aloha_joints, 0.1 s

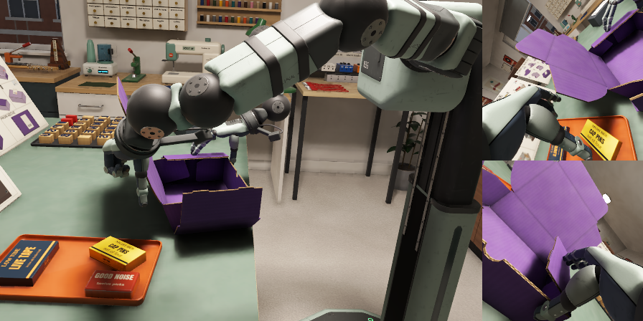R joints 82 15 72 110 59 73 -17, 494 8 78, 37 6 -93, 92 15 37, 81, tips 12 -10 103, 18 88 104, 3 90 105, -11 90 102. L joints 107 39 15 54 -31 -44 -63, 625 333 149, 9 -14 -99, -60 78 -17, 61, tips 13 11 103, 13 -89 104, 5 -37 63, -8 -34 56. Torso joints 799. Base. Camera 472 964 442, -5 -93 -36, -100 3 5
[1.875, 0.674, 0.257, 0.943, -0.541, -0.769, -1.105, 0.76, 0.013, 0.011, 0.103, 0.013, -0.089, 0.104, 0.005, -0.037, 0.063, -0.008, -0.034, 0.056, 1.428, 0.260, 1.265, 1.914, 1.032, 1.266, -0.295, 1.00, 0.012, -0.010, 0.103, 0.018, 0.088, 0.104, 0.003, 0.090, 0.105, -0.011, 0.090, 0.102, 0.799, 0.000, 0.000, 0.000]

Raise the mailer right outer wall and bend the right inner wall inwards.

[1.913, 0.646, 0.223, 1.021, -0.530, -0.698, -1.105, 0.76, 0.013, 0.010, 0.104, 0.013, -0.089, 0.104, 0.005, -0.037, 0.063, -0.008, -0.033, 0.056, 1.426, 0.251, 1.258, 1.902, 1.024, 1.246, -0.303, 0.88, 0.014, -0.006, 0.104, 0.020, 0.075, 0.107, 0.003, 0.090, 0.106, -0.010, 0.090, 0.102, 0.798, 0.000, 0.000, 0.000]
